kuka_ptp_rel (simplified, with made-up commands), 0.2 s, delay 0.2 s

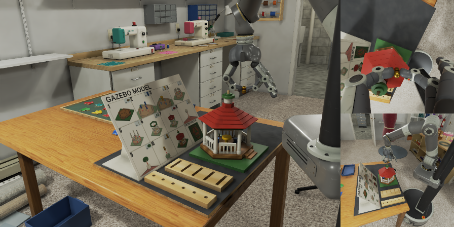R joints -81 31 -68 113 12 70 90, 483 194 238, -1 -3 -100, -35 -93 3, 11, tips 0 -19 157, 30 105 171, 0 15 160, -30 105 171. Torso joints 697. Base. Camera -574 468 527, 94 1 -33, -1 -100 -4

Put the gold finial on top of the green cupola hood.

PTP_REL {A1 -4.46, A2 -0.86, A3 -1.56, A4 -1.48, A5 -2.57, A6 3.13, A7 3.27}
GRIP(0.0)
